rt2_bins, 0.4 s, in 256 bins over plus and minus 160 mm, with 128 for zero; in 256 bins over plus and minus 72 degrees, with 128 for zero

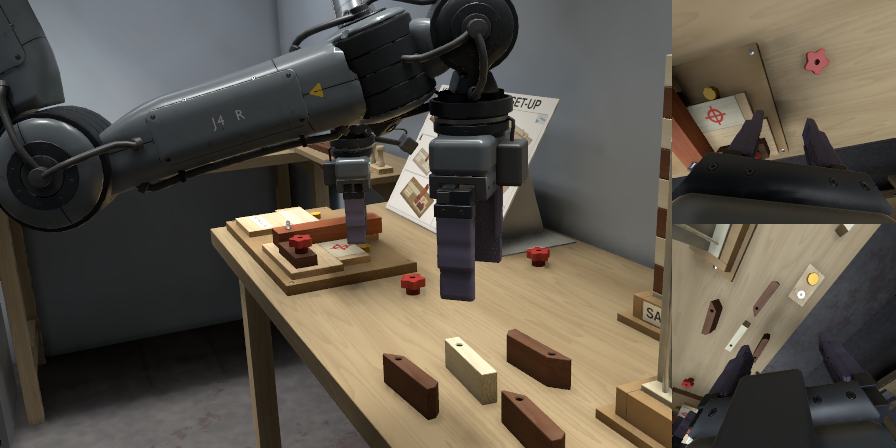R 451 -49 999, 0 0 -100, 0 -100 0, 94. L 160 367 895, 0 0 -100, 34 -94 0, 56. Base. Camera 610 -675 1222, -41 87 -27, 91 41 -6

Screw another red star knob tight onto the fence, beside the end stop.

0 128 128 128 128 128 128 0 183 125 114 128 128 190 103 128 128 128
